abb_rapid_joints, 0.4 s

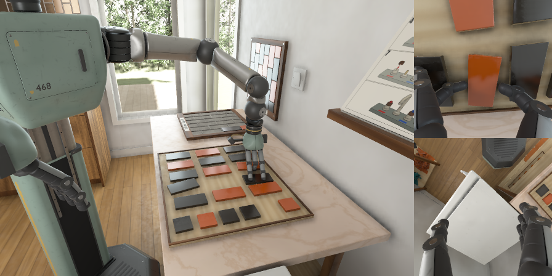R joints -36 134 44 117 -72 30 61, 468 -290 290, 0 0 -100, 0 100 0, 126, tips 0 -75 145, 23 74 147, 0 74 147, -23 74 147. L joints 82 57 -103 83 -70 -2 59, 536 416 15, 1 -1 -100, -55 84 -1, 53, tips 0 36 132, 23 -101 131, 0 -35 134, -23 -103 129. Torso joints 792. Base. Camera 782 -355 520, -45 78 -44, 87 50 0
T_ROB_R: MoveAbsJ [-35.9,134.2,43.8,116.7,-71.6,29.6,60.9], vmax, fine, tool0;
T_ROB_R: g_MoveTo 126.1;
T_ROB_R: Set_thumb [0.0,-75.3,145.1];
T_ROB_R: Set_index [23.0,73.6,146.7];
T_ROB_R: Set_middle [0.0,73.6,146.7];
T_ROB_R: Set_ring [-23.0,73.6,146.7];
T_ROB_L: MoveAbsJ [82.4,57.0,-102.8,83.0,-69.8,-1.8,59.1], vmax, fine, tool0;
T_ROB_L: g_MoveTo 52.7;
T_ROB_L: Set_thumb [0.0,35.8,132.5];
T_ROB_L: Set_index [23.0,-100.6,130.9];
T_ROB_L: Set_middle [0.0,-34.6,134.3];
T_ROB_L: Set_ring [-23.0,-102.9,129.0];
Set_torso [792.4];
Set_base [0.0,0.0,0.0];

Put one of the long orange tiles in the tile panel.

T_ROB_R: MoveAbsJ [-35.9,134.2,43.8,116.6,-71.6,29.6,60.8], vmax, fine, tool0;
T_ROB_L: MoveAbsJ [82.3,56.6,-103.0,82.6,-70.0,-2.0,59.2], vmax, fine, tool0;
T_ROB_L: g_MoveTo 48.8;
T_ROB_L: Set_thumb [0.0,32.7,129.4];
T_ROB_L: Set_index [23.0,-103.6,127.9];
T_ROB_L: Set_middle [0.0,-31.1,131.3];
T_ROB_L: Set_ring [-23.0,-102.4,128.6];
Set_base [0.1,-0.1,0.0];
